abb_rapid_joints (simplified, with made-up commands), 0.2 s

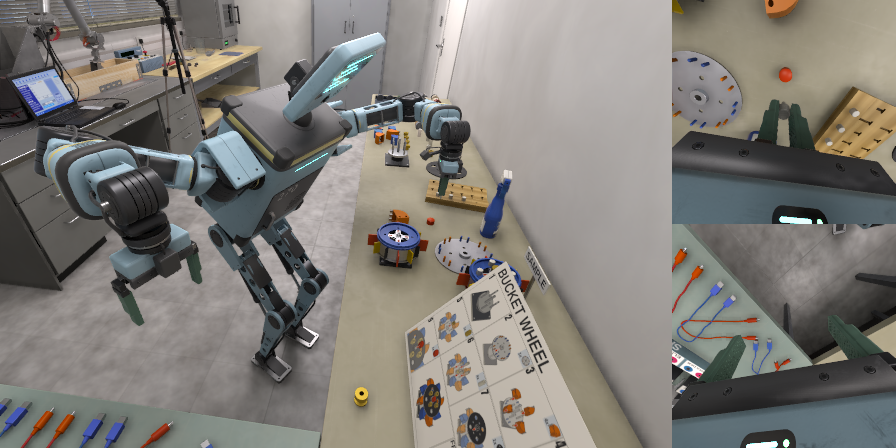R joints 75 124 -37 110 117 -93 -2, 274 -577 240, 0 0 -100, 0 100 0, 110. L joints 139 55 -102 104 100 -91 73, 508 301 142, 0 1 -100, -43 90 1, 14. Torso joints 357. Base. Camera 753 -788 708, -43 70 -57, 84 54 3
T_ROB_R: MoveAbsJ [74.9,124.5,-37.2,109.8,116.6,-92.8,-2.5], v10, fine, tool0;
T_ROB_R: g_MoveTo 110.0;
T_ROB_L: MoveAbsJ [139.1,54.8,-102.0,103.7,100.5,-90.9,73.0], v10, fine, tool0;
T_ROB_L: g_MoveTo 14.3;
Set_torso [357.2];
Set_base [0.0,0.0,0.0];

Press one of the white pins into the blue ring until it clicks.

T_ROB_R: MoveAbsJ [74.9,124.5,-37.2,109.7,116.7,-92.8,-2.5], v10, fine, tool0;
T_ROB_L: MoveAbsJ [138.7,46.6,-101.3,104.4,102.1,-88.9,81.6], v400, fine, tool0;
T_ROB_L: g_MoveTo 0.0;
